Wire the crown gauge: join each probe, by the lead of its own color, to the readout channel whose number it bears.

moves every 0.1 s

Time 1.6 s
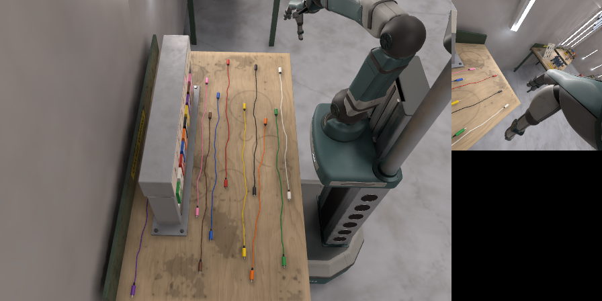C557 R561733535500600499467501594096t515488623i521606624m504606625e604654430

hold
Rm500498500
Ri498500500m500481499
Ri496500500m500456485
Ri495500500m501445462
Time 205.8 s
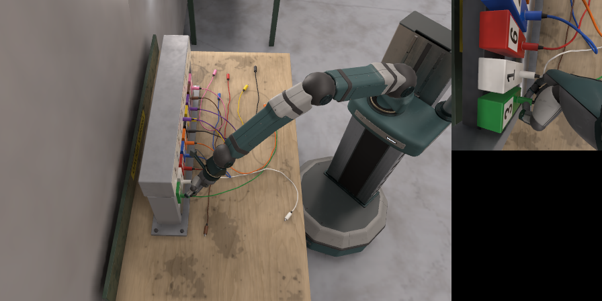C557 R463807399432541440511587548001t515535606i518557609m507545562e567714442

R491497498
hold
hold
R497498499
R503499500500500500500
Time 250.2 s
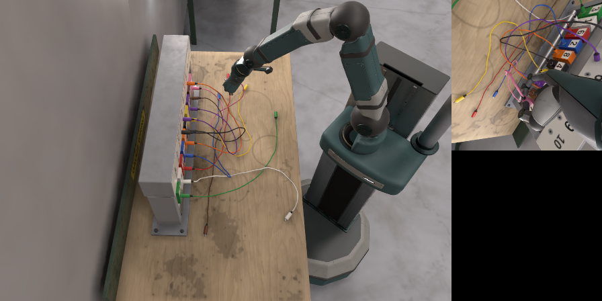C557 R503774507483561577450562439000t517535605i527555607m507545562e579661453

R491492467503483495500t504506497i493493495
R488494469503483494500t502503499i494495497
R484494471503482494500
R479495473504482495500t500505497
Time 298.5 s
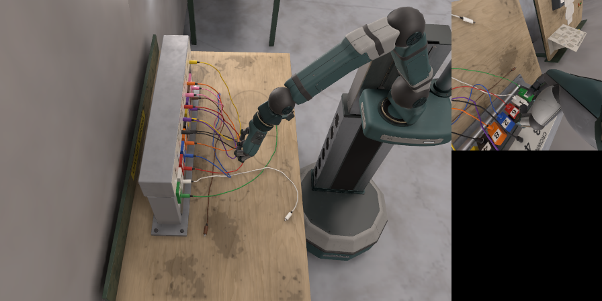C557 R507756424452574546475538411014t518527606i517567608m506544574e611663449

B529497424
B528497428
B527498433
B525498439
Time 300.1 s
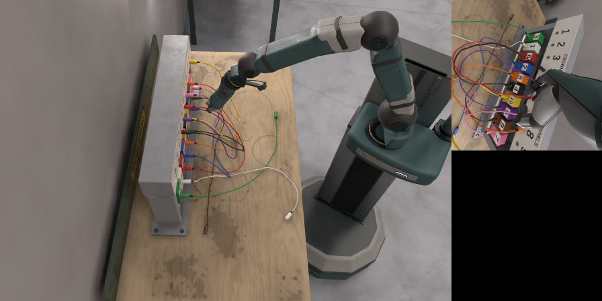C557 R491756470477575563437538432014t518527606i517567608m506544574e595663445

hold
hold
R500500500
hold
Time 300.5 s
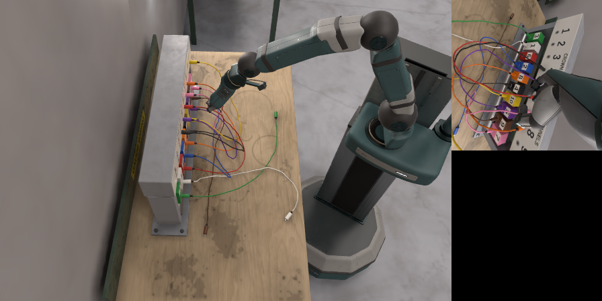C557 R491756470478575563437538432014t518527606i517567608m506544574e595663445

hold
R507507505499502501500 B500500500
R516516510499505502500
R525526516498509504500
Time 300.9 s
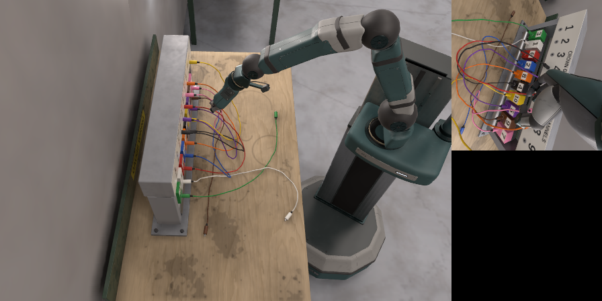C557 R494759472479575563434537434014t518527606i517567608m506544574e596662446

R530532520497511504500
R533535523497512504500
R534536523497512505500
R534536523497513505500
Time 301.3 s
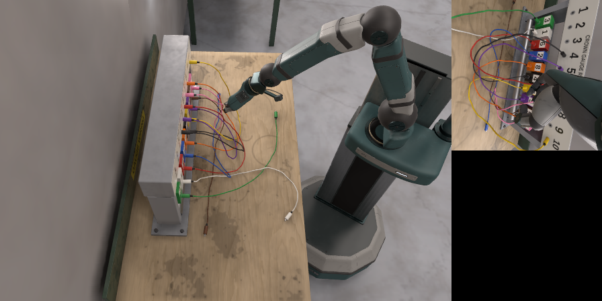C557 R509776482485577562420528446014t518527606i517567608m506544574e597662449

R534535524497513505500
R534535524497513505500
R534535524497513505500
R534535524497513505500
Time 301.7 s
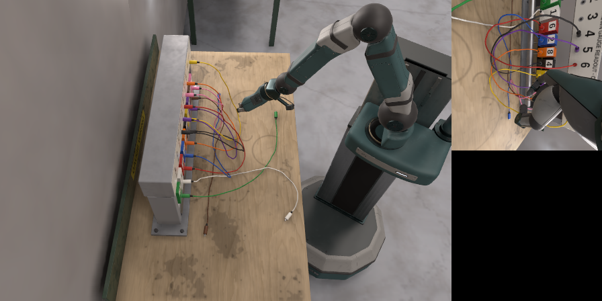C557 R522789490490578561411520460014t518527606i517567608m506544574e594665455

R534535524498513506500
R534536524498514506500
R534536524498514506500
R534535524498514506500
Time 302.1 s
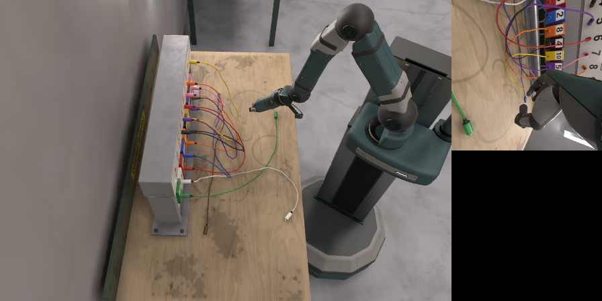C557 R538806501496580560402510481014t518527606i517567608m506544574e587672465

R534534523498514506500
R531531521498513505500
R526526518499511504500
R520519514499508503500
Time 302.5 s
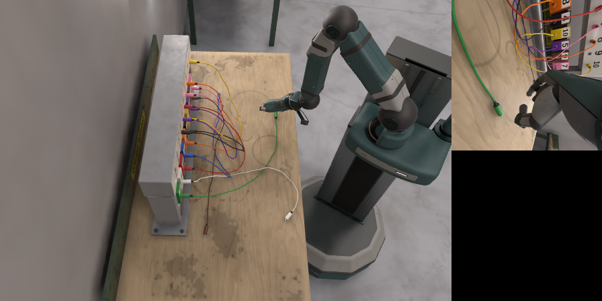C557 R550818509501582558400502499014t518527606i517567608m506544574e582683478

R514514510500506502500
R509509507500504502500
R506506504500503501500
R503503502
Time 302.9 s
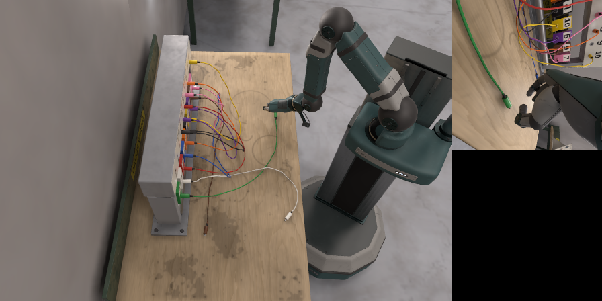C557 R553822511502582557400500504014t518527606i517567608m506544574e581688483

hold
hold
hold
R501511500
R502522501499501500500
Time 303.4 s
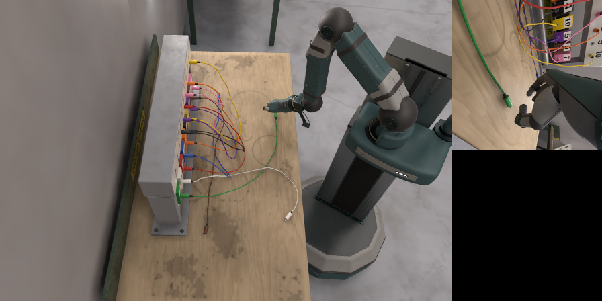C557 R553822511502582557400500504014t518527606i517567608m506544574e580690484

R501525501
R501522500t500504500i501495500
R501517499
R500512500t500504500i501494500
